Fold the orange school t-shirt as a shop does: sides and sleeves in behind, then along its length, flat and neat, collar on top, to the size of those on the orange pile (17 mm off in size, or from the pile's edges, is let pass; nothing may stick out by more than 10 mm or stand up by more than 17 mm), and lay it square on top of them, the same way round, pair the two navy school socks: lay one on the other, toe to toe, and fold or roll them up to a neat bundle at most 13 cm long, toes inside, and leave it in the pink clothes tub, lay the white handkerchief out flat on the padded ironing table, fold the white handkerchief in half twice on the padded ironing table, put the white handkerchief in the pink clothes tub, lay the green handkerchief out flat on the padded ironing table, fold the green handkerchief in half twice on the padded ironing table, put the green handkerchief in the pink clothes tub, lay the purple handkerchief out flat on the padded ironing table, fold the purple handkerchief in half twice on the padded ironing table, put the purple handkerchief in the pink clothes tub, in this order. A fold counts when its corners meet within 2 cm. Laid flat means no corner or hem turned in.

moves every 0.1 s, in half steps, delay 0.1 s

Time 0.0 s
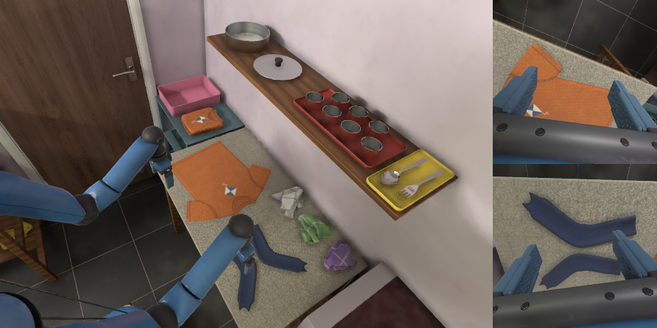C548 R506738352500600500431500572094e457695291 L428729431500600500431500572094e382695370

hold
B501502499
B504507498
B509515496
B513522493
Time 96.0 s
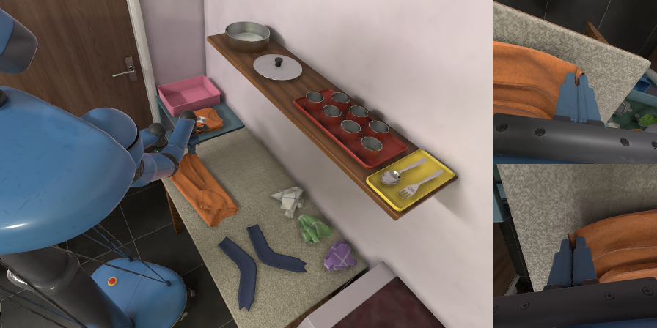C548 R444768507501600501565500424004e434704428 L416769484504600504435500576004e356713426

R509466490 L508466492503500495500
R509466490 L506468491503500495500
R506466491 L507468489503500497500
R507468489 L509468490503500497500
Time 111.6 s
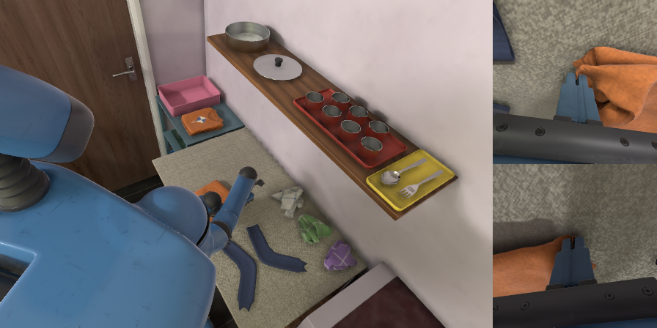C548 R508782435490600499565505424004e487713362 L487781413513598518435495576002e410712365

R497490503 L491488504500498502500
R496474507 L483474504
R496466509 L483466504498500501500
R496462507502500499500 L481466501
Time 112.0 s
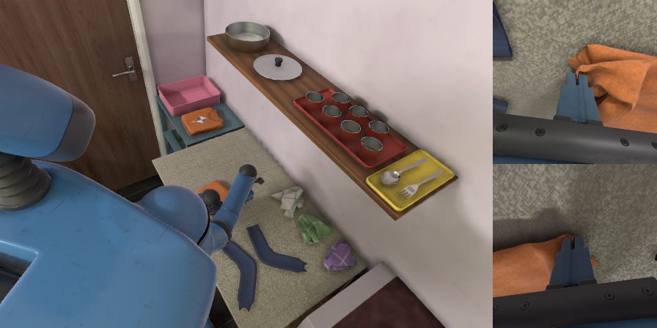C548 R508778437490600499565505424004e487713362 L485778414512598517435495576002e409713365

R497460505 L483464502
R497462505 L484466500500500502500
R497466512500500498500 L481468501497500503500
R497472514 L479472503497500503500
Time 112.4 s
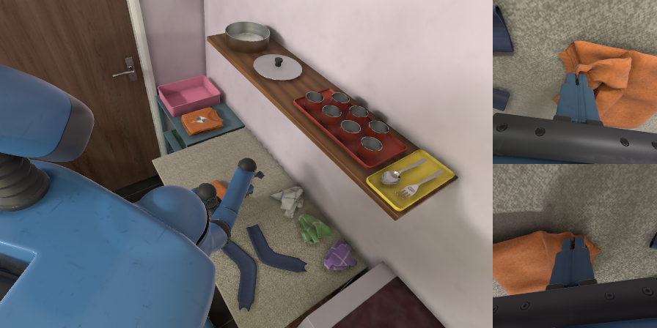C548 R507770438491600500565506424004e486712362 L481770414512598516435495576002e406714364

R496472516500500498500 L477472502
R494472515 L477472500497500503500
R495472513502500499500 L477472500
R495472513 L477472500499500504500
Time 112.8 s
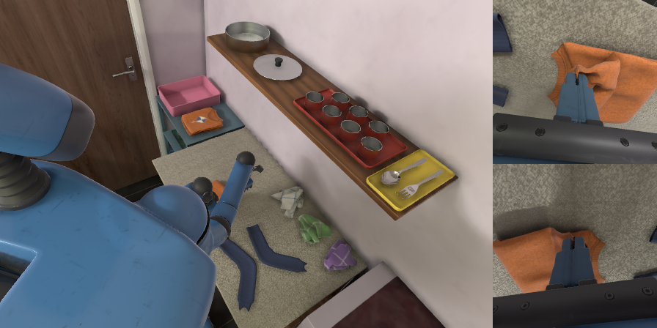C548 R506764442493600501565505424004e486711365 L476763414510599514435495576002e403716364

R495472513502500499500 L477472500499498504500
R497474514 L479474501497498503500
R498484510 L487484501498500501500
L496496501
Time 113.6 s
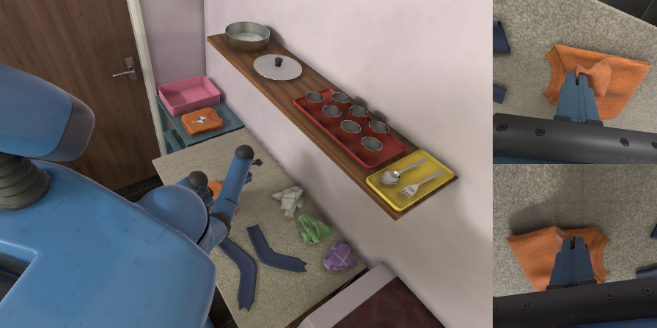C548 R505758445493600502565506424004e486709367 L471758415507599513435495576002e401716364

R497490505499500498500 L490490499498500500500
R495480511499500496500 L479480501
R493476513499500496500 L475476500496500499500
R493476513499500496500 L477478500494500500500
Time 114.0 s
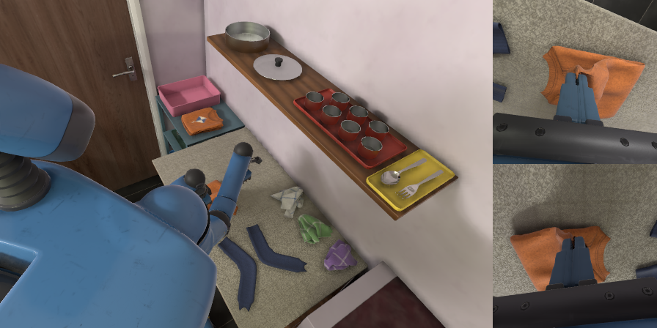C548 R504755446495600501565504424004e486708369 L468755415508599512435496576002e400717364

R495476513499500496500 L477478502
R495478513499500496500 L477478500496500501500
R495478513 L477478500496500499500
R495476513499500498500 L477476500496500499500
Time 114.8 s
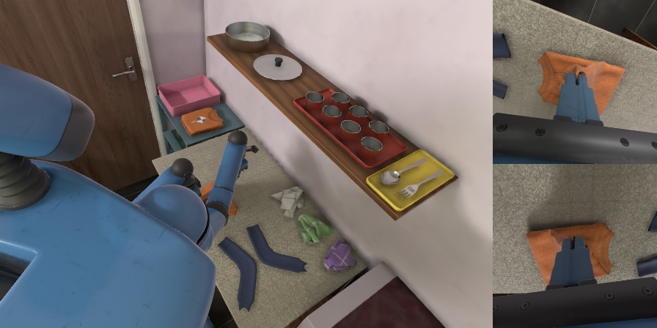C548 R502745452500600501565500424004e484704375 L458745415509599507435500576002e396718365

R496482509503500497500 L488490497
R498482510 L494498499
R498488508
R501494504500502498500
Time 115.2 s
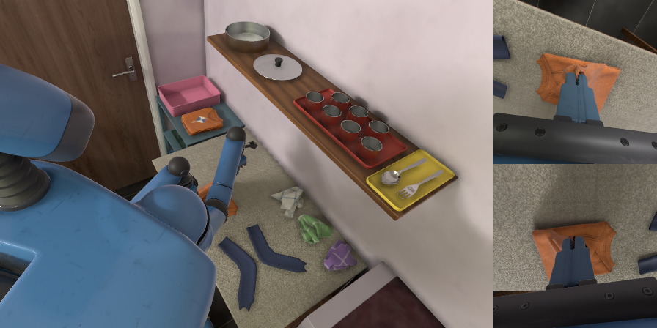C548 R500742453501600502565500424004e483702376 L456744415509599507435500576002e395719365

hold
hold
R502500500
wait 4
B501501500
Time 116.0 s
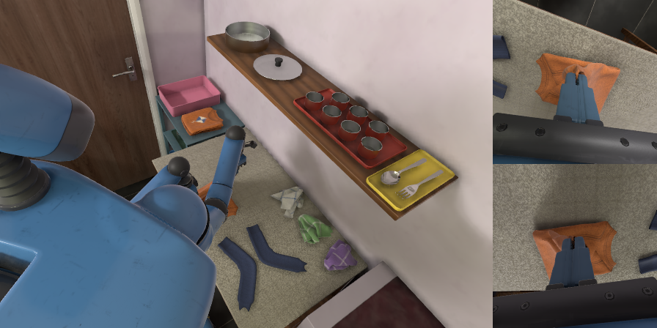C548 R500741454502600502565500424004e483702377 L456744415509599507435500576002e395719365

B504506500
B510514500
B516522500
B521529500
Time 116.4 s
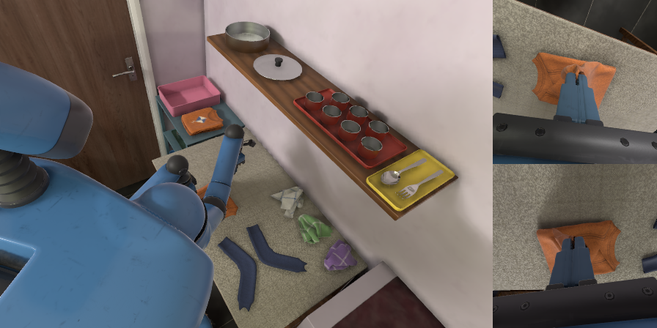C548 R498741457501600502565501424004e481702379 L454743418508599508435500576002e393719367

B525535500
B529539500
B530542500
B531543500
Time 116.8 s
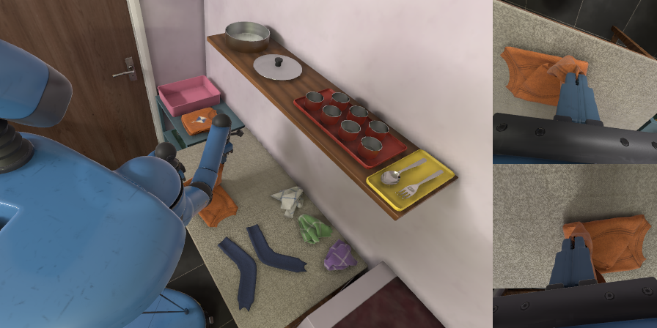C548 R484741473502600502565500424004e469702393 L440744434509599507435500576002e381719381

B531542500
B530540501
B527538501
B523533500
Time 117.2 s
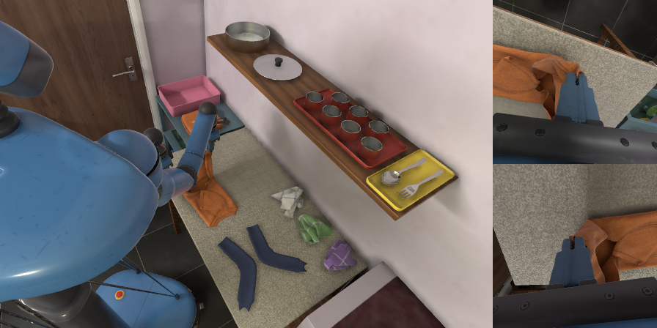C548 R469742491502600502565500424004e454702411 L425744452509599507435500576002e365719399

B519527500
B515520500
B510513500
hold
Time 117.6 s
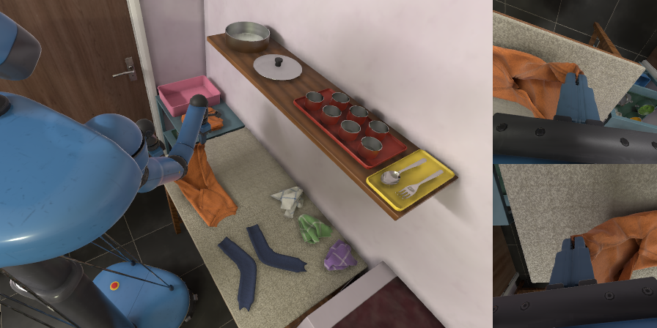C548 R459742501502600501565500424004e444702423 L416744462509599507435501576002e355719411

hold
hold
hold
hold
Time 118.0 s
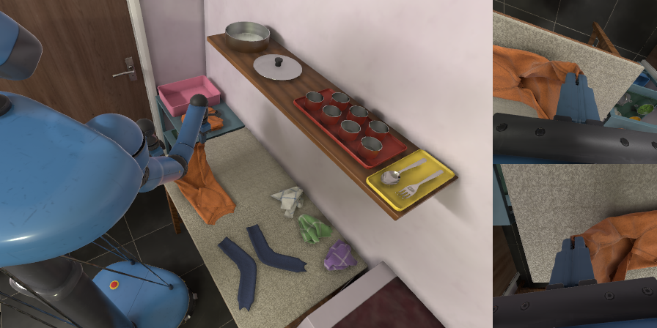C548 R460741501502600502565500424004e443702424 L416744462509599507435500576002e354719412

hold
hold
hold
hold
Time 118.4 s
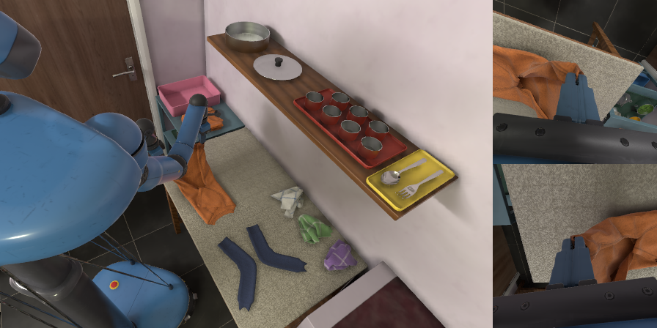C548 R459742501502600502565500424004e443702424 L416744462509599507435500576002e354719412

R495512505 L494510507496500499500
R486526515 L485522517493500496500
R484530521503500497500 L481526520493500494500
R487530519 L482526520493500494500
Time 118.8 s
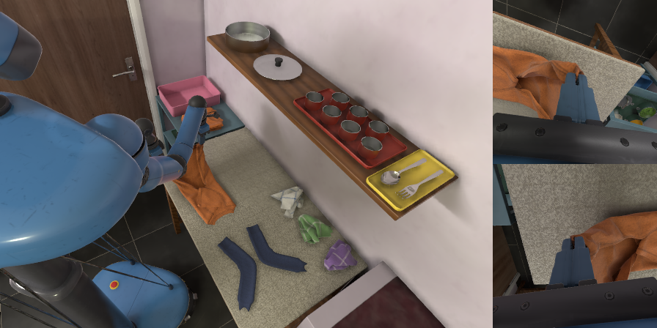C548 R458745503502600502565500424004e442702425 L414747464511599504435504576002e353719413

R487530517503500497500 L482526520493500496500
R487530517503500497500 L483526518493500496500
R487528517503500497500 L483526516493500496500
R487528517505500497500 L485526519493500496500
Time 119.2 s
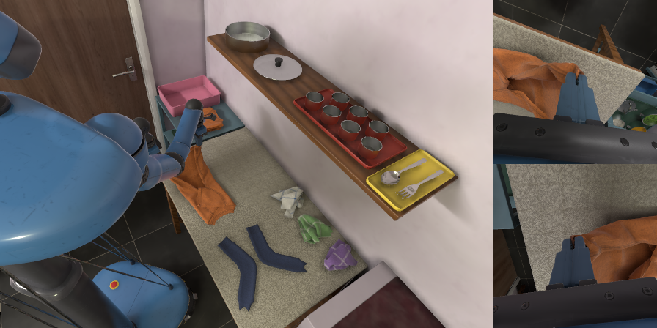C548 R454752507504600503565499424004e440701426 L410752469515599499435510576002e350720414

R487528517505500497500 L487526517493500496500
R490528514503500497500 L488528514493500494500
R493526513503500497500 L491530512495500495500
R491526510503500497500 L493528511495500497500
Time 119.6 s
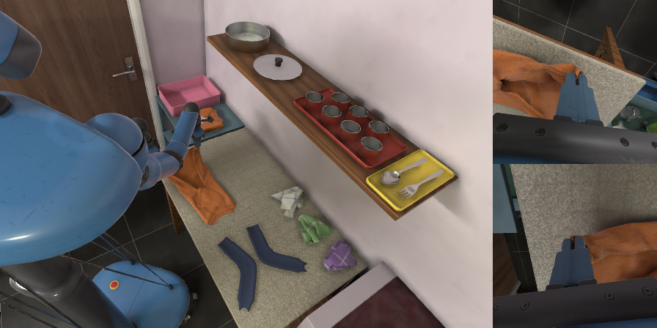C548 R452759510506600505565500424004e438700428 L408758473519598494436517575002e348720416

R491526510503500497500 L491528510495500497500
R491526512505500497500 L491528512495500497500
R491526512 L491528512495500497500
R491528510503500497500 L493528513495500497500
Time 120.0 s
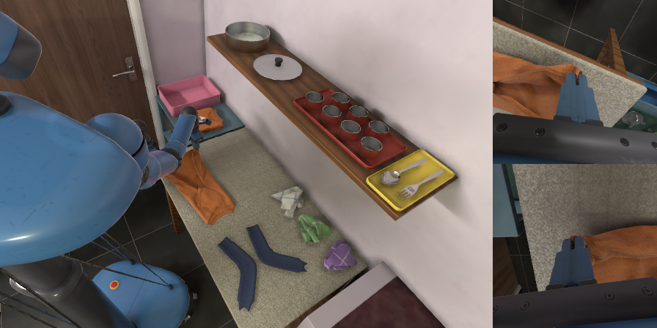C548 R449765512508599507565500424004e437698429 L406765476522597490437522575002e347719417

R494528509503500497500 L494526509495500497500
R497528505503500497500 L496522507
R497528505 L497522505499498498500
R497528505503500497500 L497522505499500498500
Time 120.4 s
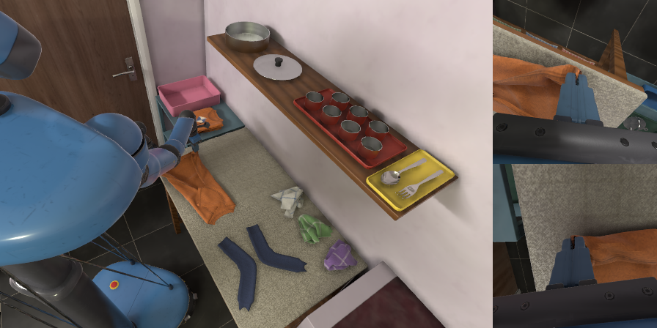C548 R448771514510599508565500424004e436696431 L405770478524596488437525574002e346719419

R497528505 L497522503496500499500
R497526505502500499500 L497518505
R500514502502500499500 L497512503
R500504500 L500504500
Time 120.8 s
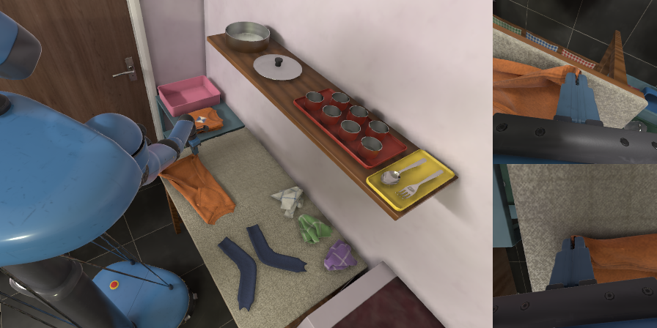C548 R447777515511599509565500424004e435692434 L405774479525596486437527573002e346719420

hold
hold
hold
L506492508
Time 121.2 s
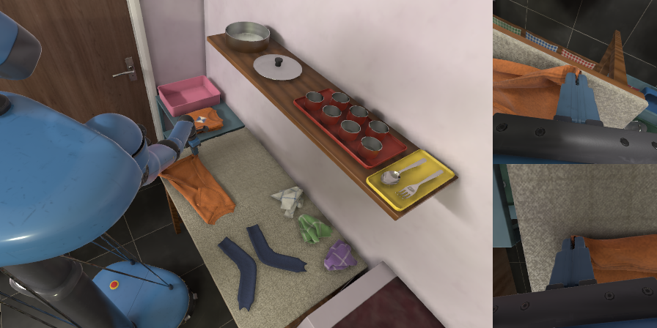C548 R447777515512599510565500424004e435693434 L405775479525596486437527573002e346719420

L515482514501500502500
L519478515503500503500
L521482516503500503500
L524490520504500501500
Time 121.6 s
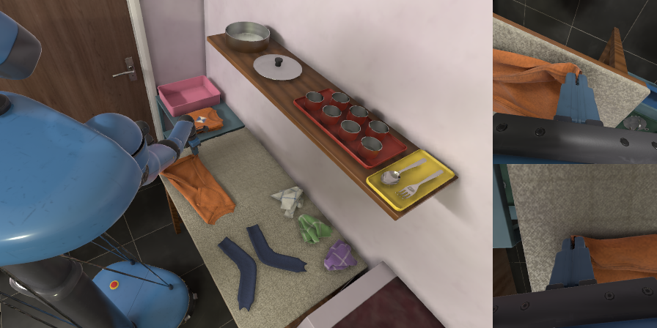C548 R447778515512599510565500424004e435693434 L408771482524596488437525573002e348717422

L527500525503500497500
L529504526503500495500
L527506525503498497500
L521510522503498497500
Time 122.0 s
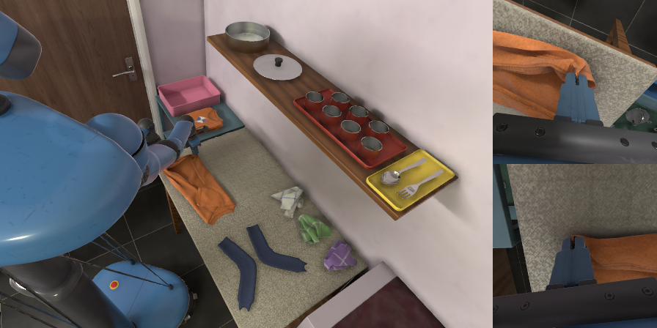C548 R447778515512599510565500424004e435693434 L415772488525596490437524574002e354712428

L518514519505498495500
L515516516505498495500
L515516514505498495500
L515518514503498495500
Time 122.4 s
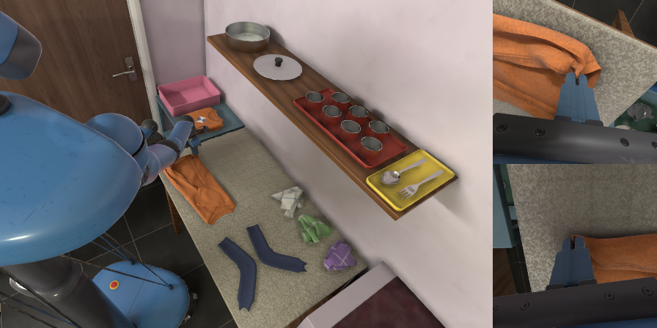C548 R447778515512599510565500424004e435693434 L419775492529596494437524574002e355710431

L515518514503498495500
hold
L503502503
L500500500
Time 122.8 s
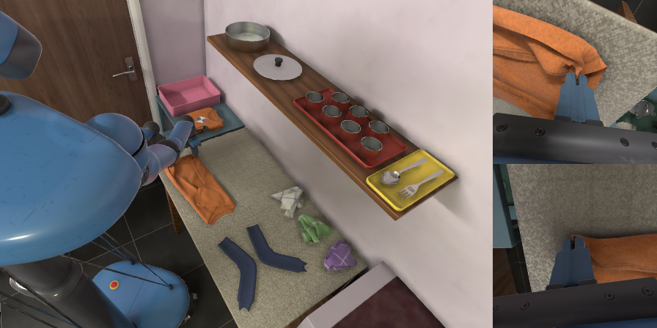C548 R447778515512599510565500424004e435693434 L421778494531595495437524574002e356709432

hold
hold
hold
R500500502
hold
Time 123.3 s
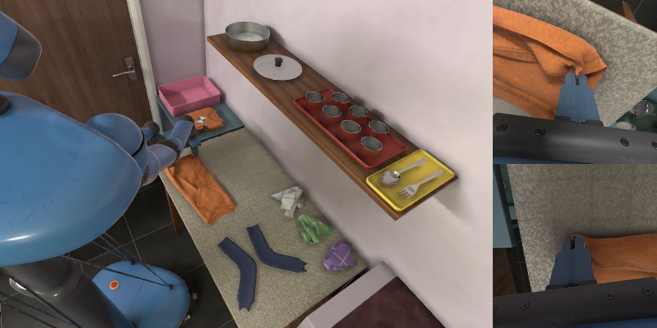C548 R447778515512599510565500424004e435692434 L421778494531595496437524574002e357709432

hold
hold
R500500500500500500510 L500500500500500500510
R500500500500500500507 L498500501500500500508
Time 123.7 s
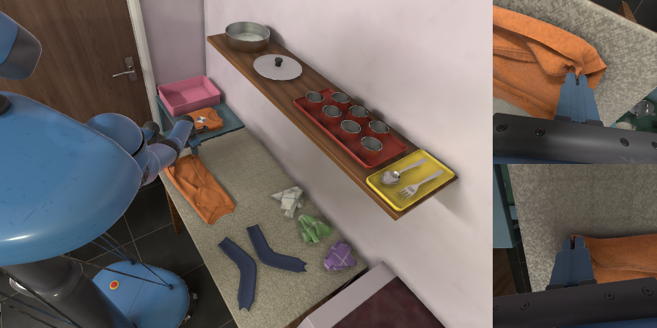C548 R447778515512599510565500424004e435692435 L421778494531595495437524574002e357709432

hold
R498500500500500500505 L498498501500500500512
hold
R500496500500500500513 L498498501500500500513
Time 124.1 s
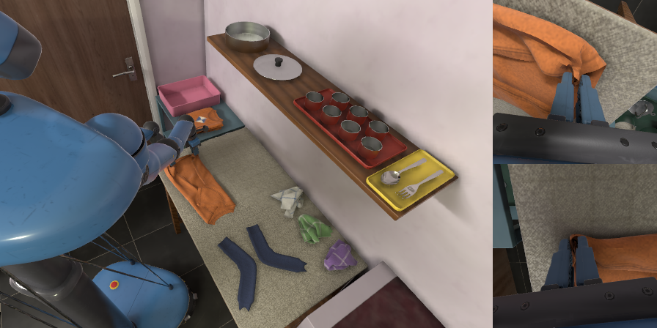C548 R447778516512599510565500424011e435692435 L420778494531595495437524574010e356709432

R500486498 L496488501502500500500
R500476498500500502520 L494476500503500503506
R500472500 L492472500503500503500
R500472498498500501506 L492470500503500503506
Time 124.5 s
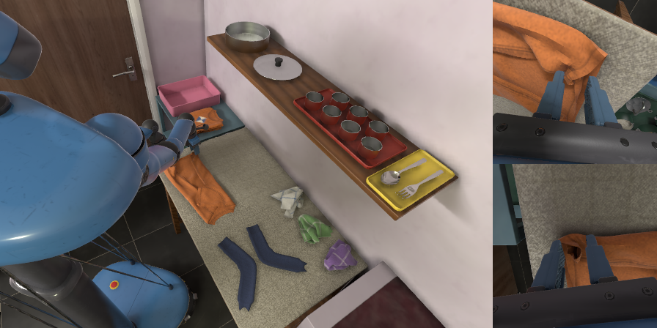C548 R447773516511599510565501424031e435694433 L419773495530595497436522574030e355710431

R499472496 L491472494504500507500
R500470494497500503506 L491472485504502509506
R500472492 L490472483505502512500
R500472492497500503506 L492470483505500512506
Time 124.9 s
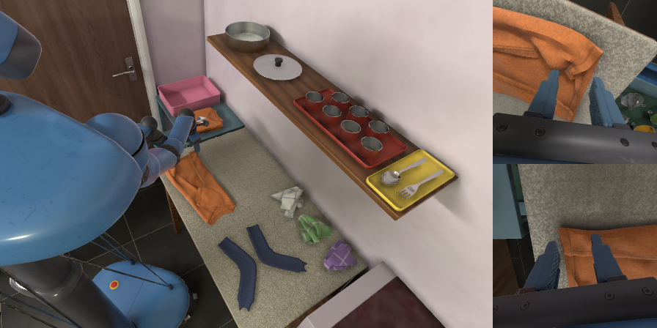C548 R447768515509599508565500424043e435696431 L417768493525597500436516575042e355712429

R498470491 L492470482503500511500
R498470493498500501506 L490472481503502511506
R498472493497500503500 L490472483505502512500
R500470492497500503506 L492470483505500512506
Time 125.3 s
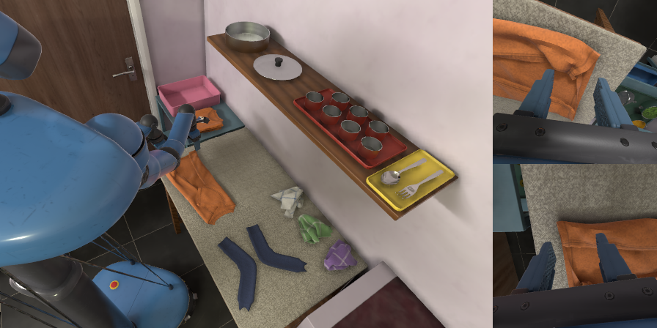C548 R447761513507600507565500424055e436698430 L415761489516599504435508576053e355713425

R500472492497500503500 L492470483503500511500
R500474492 L492474483503500511500
R501482496498500501500 L494484490
R500494498
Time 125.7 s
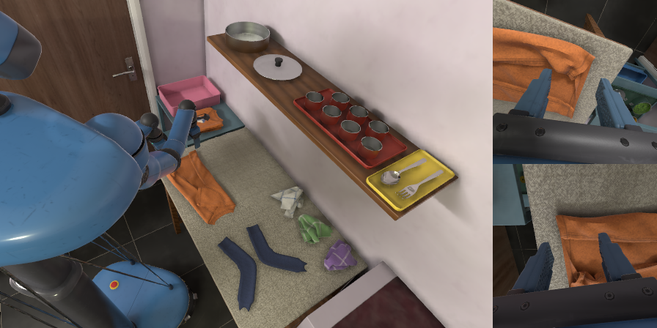C548 R447755511505600505565500424061e436698429 L413755485508599507435500576059e356714423

hold
hold
R504500501500500500497 L507512506500500500497
R510500502 L515524512502500499494
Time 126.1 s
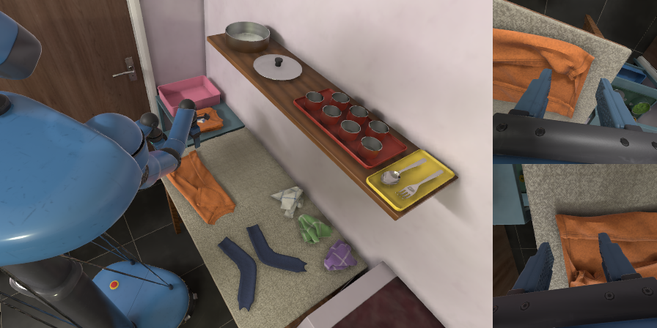C548 R447755511505600504565500424061e436698429 L413756486508599507435500576059e356714423

R514500503500502500496 L519528513
R511500505500502500497 L519528513500500498491
R511498505 L517528515
R511498505 L515528514502502499497
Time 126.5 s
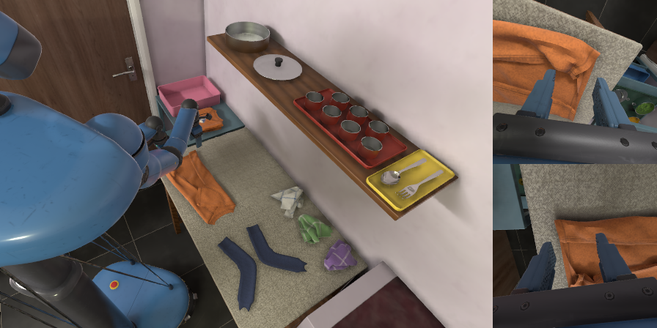C548 R450755512505600504565500424054e437697430 L417762489509599507435500576050e358712425

R509498504 L517526515
R510500502500500498496 L517526515502500499496
R512500501 L517528515
R512500503 L517528513
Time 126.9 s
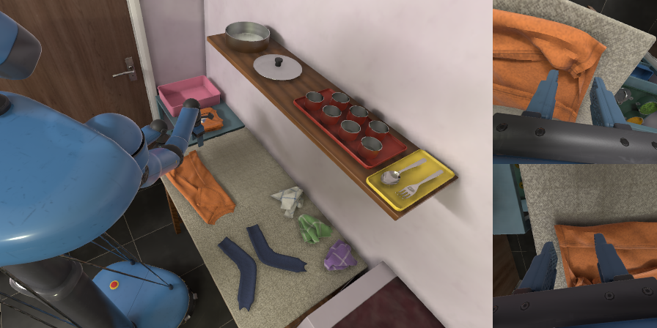C548 R452755513506600504565500424050e439696431 L421769492509599509435499576043e362709428

L510528509
L505526505
L501526502500500500500
L502526500498500501500
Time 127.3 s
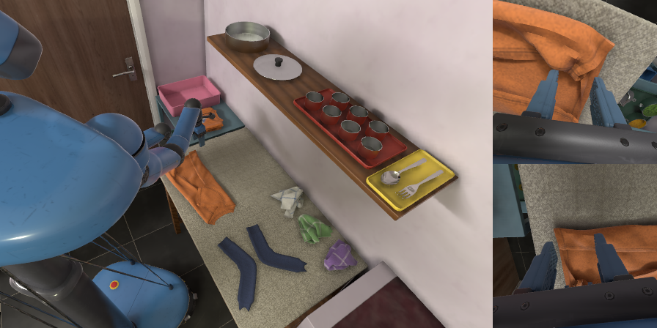C548 R453755514506600504565500424050e439695432 L423775494509599509435499576043e364707430

L502526500
L502524500500500502492
L502516500500500502500
L502504499500500500483
